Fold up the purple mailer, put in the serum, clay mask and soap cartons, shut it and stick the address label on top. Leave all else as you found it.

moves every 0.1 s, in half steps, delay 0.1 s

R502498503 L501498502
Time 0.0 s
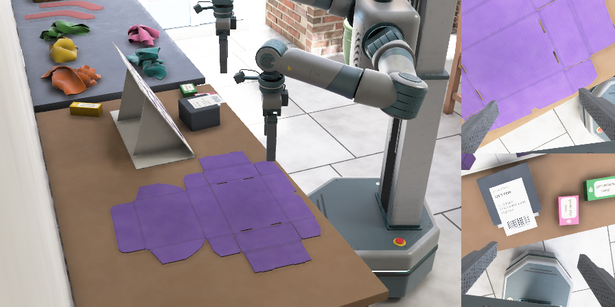C531 R492692717500600500500500600128e520637797 L525701593500600500500500600128e606651572

R502496503 L502494503
R501488502e499492496 L502486503e496486501
R501474502e499480496 L504474502e497474500
R503460500e499464496 L503460500e498460501
R504450502e499454496 L503450500e498450501
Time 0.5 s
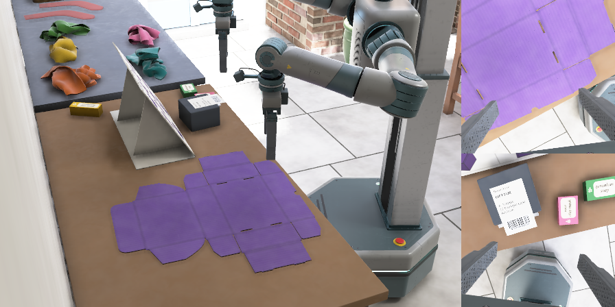C531 R491690717500600500500500600128e520636797 L525699593500600500500500600128e606650572

R504440502e501446494 L501438502e496442501
R502432503e501440494 L502430503e494438502
R501432502e501442494 L502432503e494438502
R501438502e501444494 L502438503e496440501
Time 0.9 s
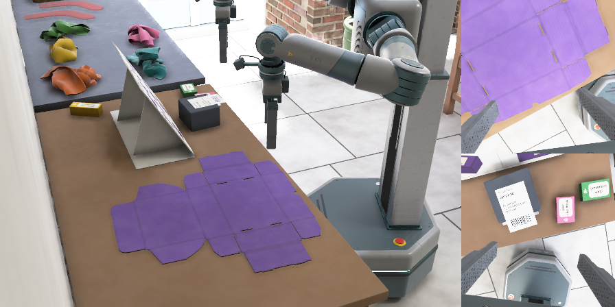C531 R492680717500600500500500600128e520627797 L525690592500600500500500600128e606641572

R501444502e499448496 L501442502e496442501
R502442503e499446496 L501440502e496442501
R502440503e499446496 L501440502e496440501
R504440502e499444496 L502440503e498440501
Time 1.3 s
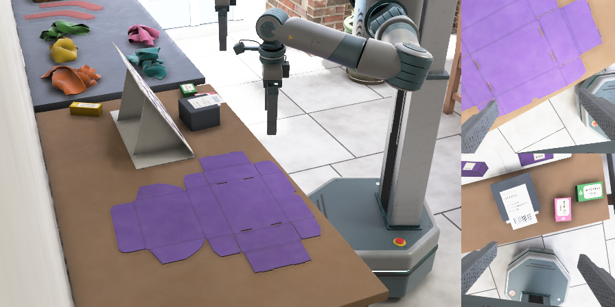C531 R491669717500600500500500600128e520614797 L525678593500600500500500600128e606628572

R504442502e499446496 L504442502e498440501
R504444502e499446496 L504442502e498442501
R501442502e499446496 L503440500e496442501
R501444502e499446496 L501442502e496442501
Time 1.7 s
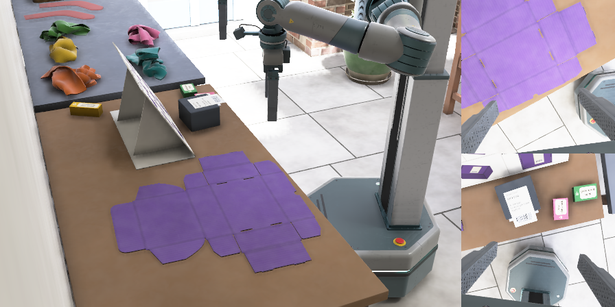C531 R492660717500600500500500600128e520607797 L525670593500600500500500600128e606621572

R501440502e499446496 L501440502e496440501
R502440503e499446496 L502440503e496440501
R502440503e499446496 L502438503e497440502
R502444503e499448496 L502442503e497442502
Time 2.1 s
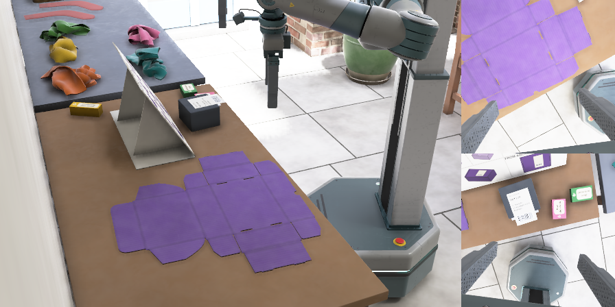C531 R491649717500600500500500600128e520595797 L525658592500600500500500600128e606609572

R504450502e499452496 L502448503e498444501
R504458502e498456497 L502458503e498450501
R504470502e498468497 L504470502e498462501
hold
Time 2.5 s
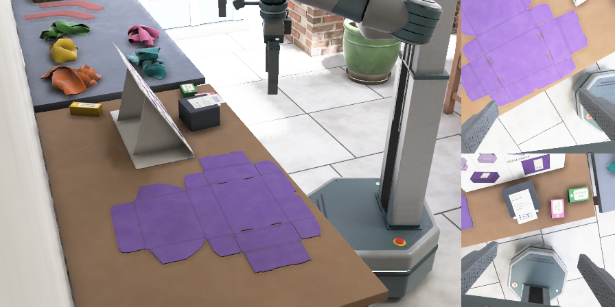C531 R492641717500600500500500600128e520586797 L525650593500600500500500600128e606600572

hold
R501496502 L501496502
hold
hold
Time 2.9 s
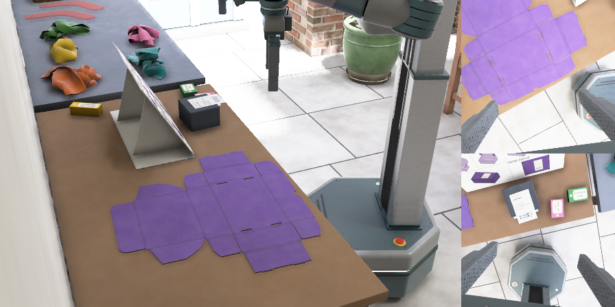C531 R491640717500600500500500600128e520586797 L525649592500600500500500600128e606600572

hold
hold
B501504502
B502510504
B504519507
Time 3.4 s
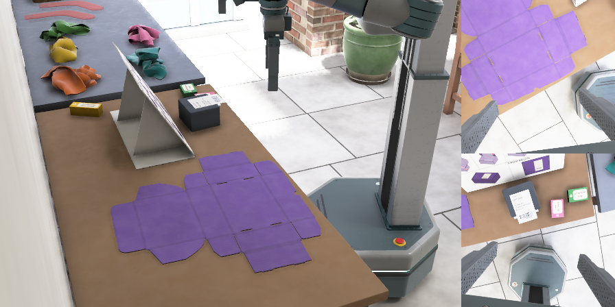C531 R492640717500600500500500600128e520586796 L525649592500600500500500600128e606600571

B506527510
L502500496 B508535514
B509541517
B510547519
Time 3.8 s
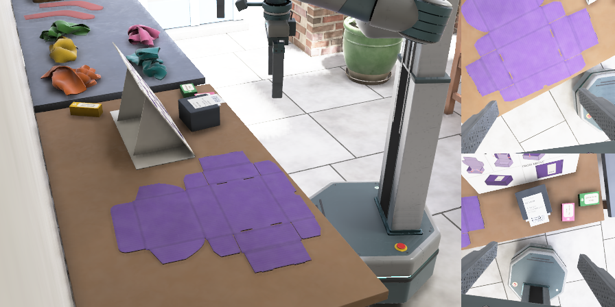C531 R490640699500600500497500600128e514586776 L528649576500600500497500600128e610600556

B511552520
B511556522
B512560524
B513563526
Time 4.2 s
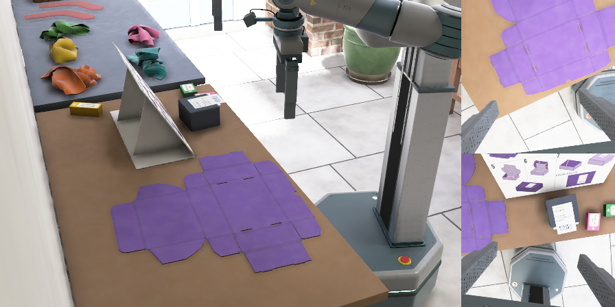C531 R488640673500600500492500600128e509586754 L532649552500600500492500600128e615600538

B513565526
B513566526
B513566526
B513565526
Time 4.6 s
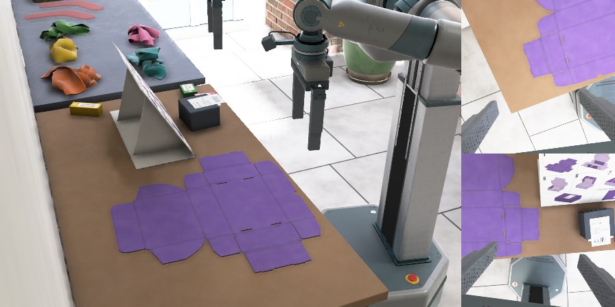C531 R488640635500600500484500599128e503586718 L541649517500600500484500599128e624600510

B513562525
B512559524
B512555522
B510550520
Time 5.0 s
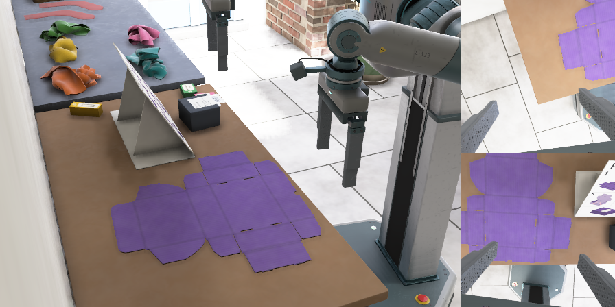C531 R491640598500600500477500597128e500586682 L552649484500600500477500597128e636600483

B510544518
B508538516
B507531513
B505523509
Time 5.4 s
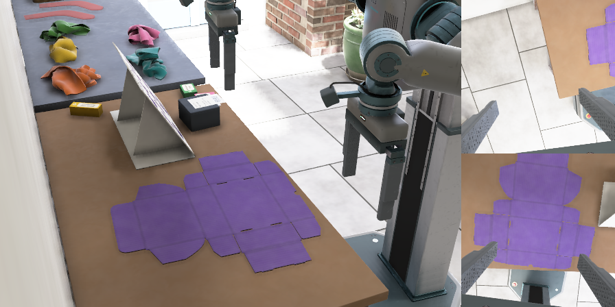C531 R495640569500600500472500596128e499586652 L563649459500600500472500596128e647600461

B503515506
B502508503
hold
hold
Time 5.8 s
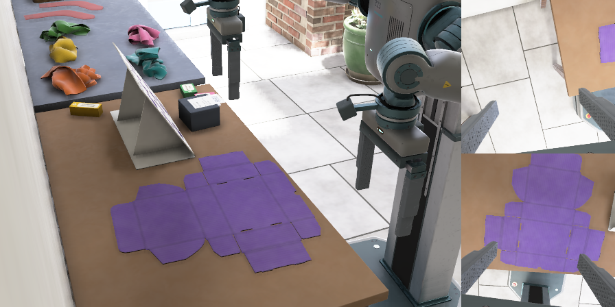C531 R496640561500600500470500595128e499586646 L566649452500600500470500595128e649600457

hold
hold
hold
R503498501 E497501
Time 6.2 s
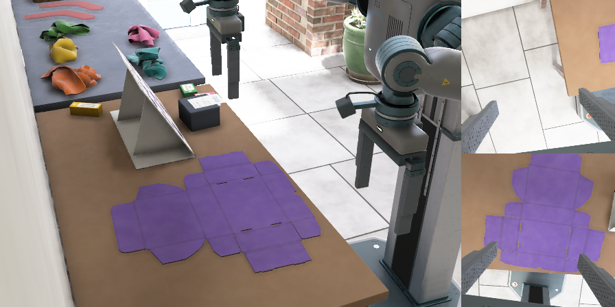C531 R496640562500600500470500595128e499586646 L566649453500600500470500595128e649600457

E481504
E453510
E419518
E387525
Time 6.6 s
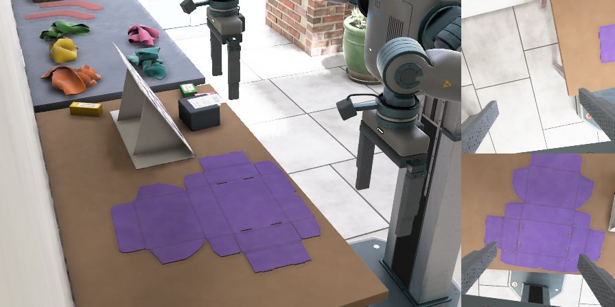C531 R496640561500600500470500595128e499586646 L566649453500600500470500595128e649600457

E362531
E347534
E343535
E351533
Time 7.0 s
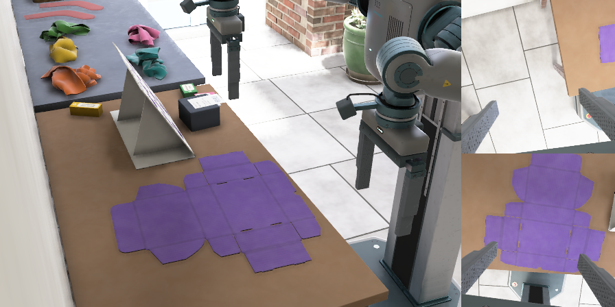C531 R496640561500600500470500595128e499586646 L566649453500600500470500595128e649600457

E369528
E398522
E433514
hold
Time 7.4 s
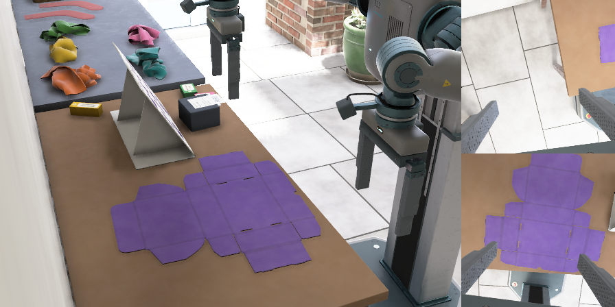C531 R496640561500600500470500595128e499586646 L566649453500600500470500595128e649600457

hold
hold
hold
hold
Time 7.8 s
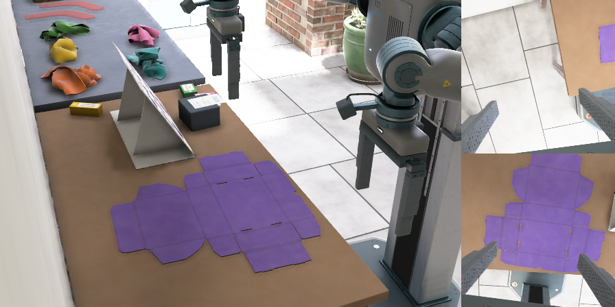C531 R496640561500600500470500595128e499586646 L566649453500600500470500595128e649600457

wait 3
R506500500498502498500
R514504496496504494500
R524508491492506490500e498506498
R532512485490508486500e498506500
R542512481488512480500e496510504
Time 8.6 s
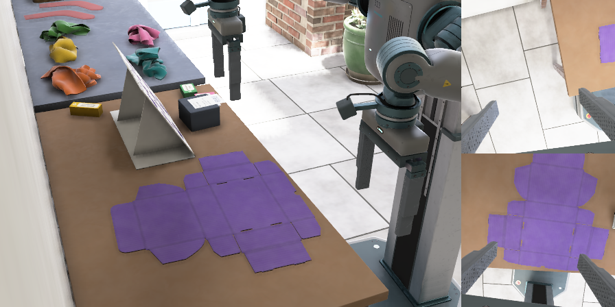C531 R498641560503600498472502596128e499587646 L566649453500600500470500595128e649600457

R549514475485516474500e494516506
R559512471483520470500e492520508
R567510466481522464500e492520508
R577506462481526458500e490526514
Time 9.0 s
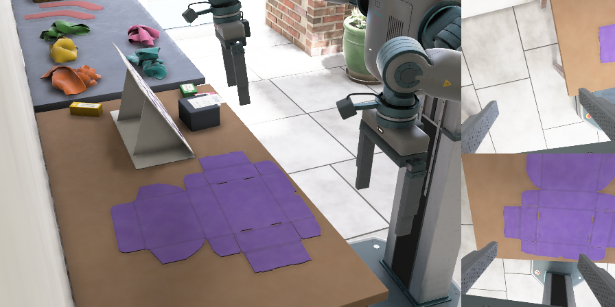C531 R505643556516598490481513597128e498588648 L566649453500600500470500595128e649600457

R583502460481532452500e488530516
R585492456483538446500e488532520
R585482454485542442500e489532522
R585472452486546434500e489534524
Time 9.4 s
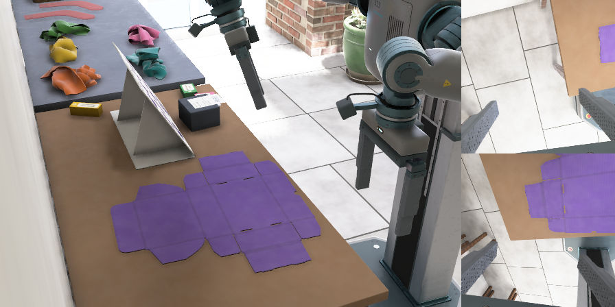C531 R519644548537589475504526597128e496592651 L566649453500600500470500595128e649600457

R579460450488550428500e489534524
R569450448492556422500e489536524
R555442447496560418500e489538528
R535438447502562412500e489542530
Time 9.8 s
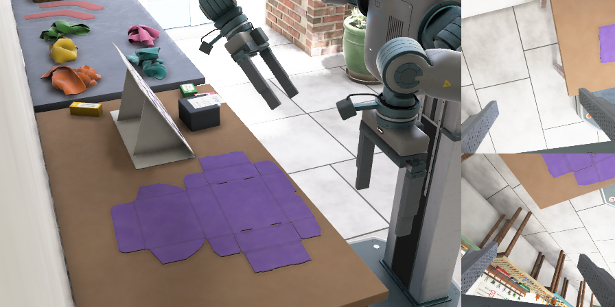C531 R532639539558568455542523588128e494596655 L566649453500600500470500595128e649600457

R515436448508564406500e489548532
R491438450512568400500e489550532
R467448453517570396500e491548534
R441464457523570393500e493546534
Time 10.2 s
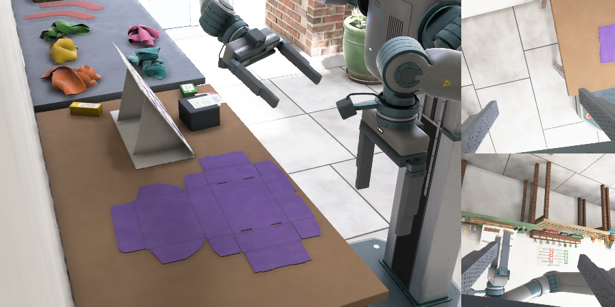C531 R536628530565535433575487565128e492603661 L566649453500600500470500595128e649599457

R419486464527572391500e493548534
R401510472531572389500e495548536 Le494494500
R388538487535574387500
R382572501539574387500
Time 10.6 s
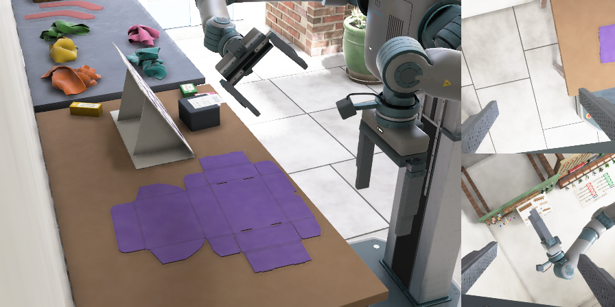C531 R524624523545511412567431526128e491609668 L566649452500600500470500595128e649599457

R380598517541574389500
R389628537543574391500
R399654556547574393500
R416672574550574397500e503542532
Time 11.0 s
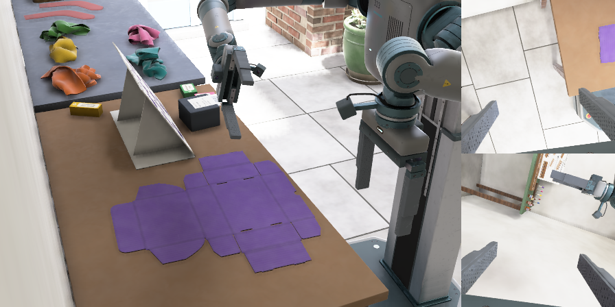C531 R501643525508518402501402482128e491619676 L566649453500600500470500595128e649600457

R432678588550572407500e503538532
R446676593550568421500e505542522
R452658593550562435500e504536510
R458638587549554449500e506538496
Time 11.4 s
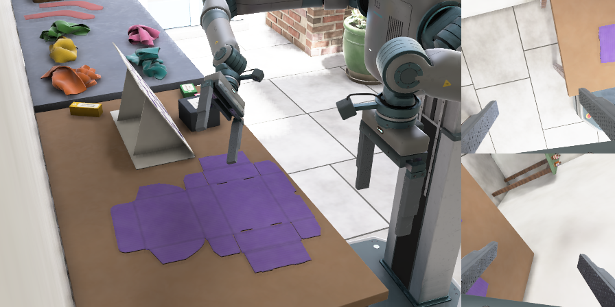C531 R490670537487544411446422470128e491625681 L566649453500600500470500595128e649600457

R462616579547546461500e506538488
R470598573545538471500e506538482
R480584567545530475500e505536476
R492574564543524477500e507540474
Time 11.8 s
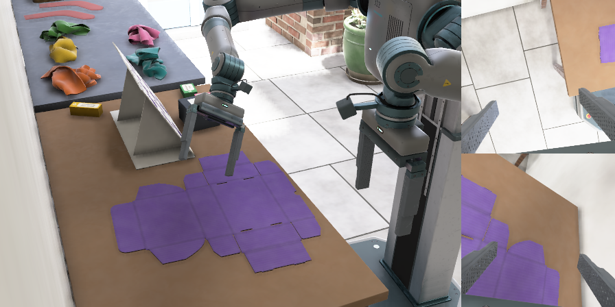C531 R483692551479571432419449472128e492632681 L566649453500600500470500595128e649599457

R502564562539518475500e507536474
R511556560537514475500e507534478
R519548558533510475500e508532480
R527540553531506477500e510534480
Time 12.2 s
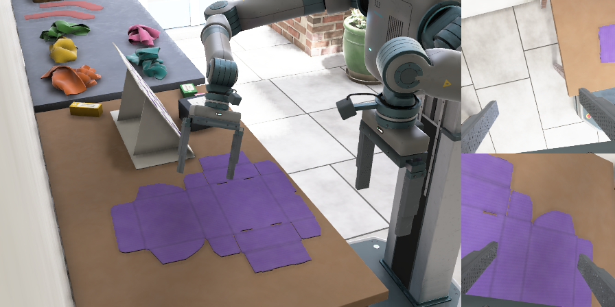C531 R482705563485589456408471472128e494639677 L566649453500600500470500595128e649600457

R529532549527504477500e510532482
R531524545524502479500e508526484
R529520539522500481500e506520486
R527514533518500484500e506518486
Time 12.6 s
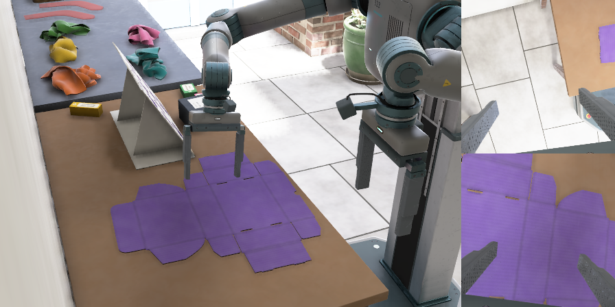C531 R487711570496595470405487471128e495643675 L566649453500600500470500595128e649599457

R525510527514500486500e506516488
R519506522510500488500
R514502516
R508502510504500496500
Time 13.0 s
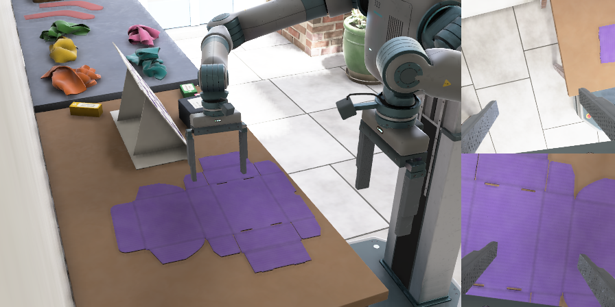C531 R491713575505598479405499470128e496646674 L566649453500600500470500595128e649599457

hold
hold
hold
hold
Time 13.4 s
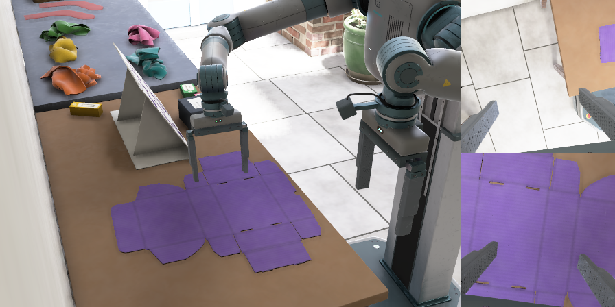C531 R492713576506598480405500470128e496646674 L566649453500600500470500595128e649599457

hold
R502496504
R502496506
hold
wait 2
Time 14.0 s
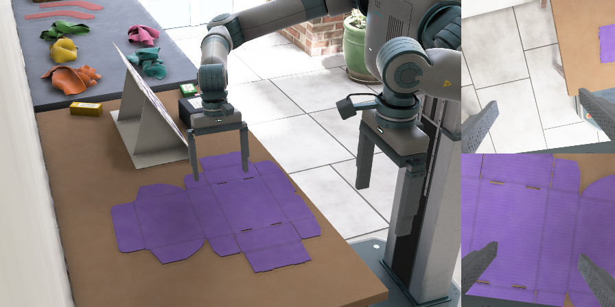C531 R492713576506598480405500470128e496646674 L566649453500600500470500595128e649599457

hold
L500496504
L498498504498502498500
L494498506496504498500
L490500508492508496500
L486500512490510494500e470486499
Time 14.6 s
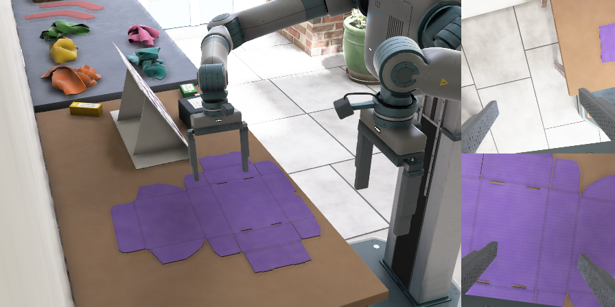C531 R492713576506598480405500470128e496646674 L565649453501600498472502596128e648598457

L480502514488514492500
L474504519488516492500
L469508523486520490500e446478499
L463512529486524490500e436474502
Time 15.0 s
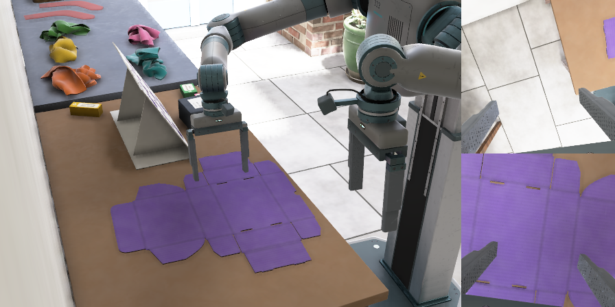C531 R492713576506598480405500470128e496646674 L561650455506599491481510598128e641595457

L457518533484526488500e428478502
L451522541484530488500e420480504
L447528549484534488500e410486506
L443538559486538486500e402494508
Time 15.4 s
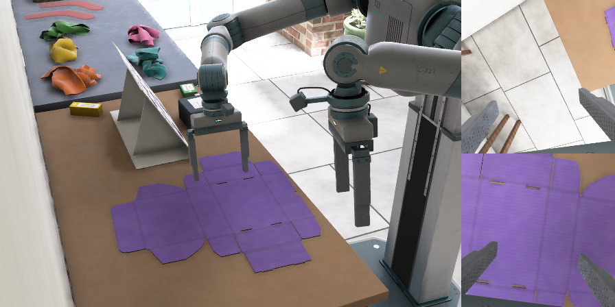C531 R492713576506598480405500470128e496646674 L552654461511597480499521598128e629591458

L440546567486540488500e398502510
L438554580488542488500e390512515
L438562590490544488500e390520517
L440570601494546488500e386532521
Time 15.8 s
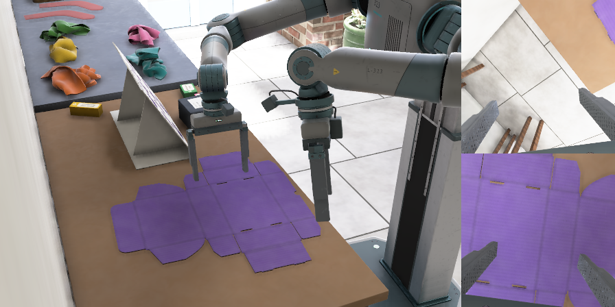C531 R492713576506598480405500470128e496646674 L543662472512595470521527594128e616591459

L443576613498548490500e385542527
L449582625502550492500e391554529
L457586633504550492500e391566535
L465590641506550492500e395572539
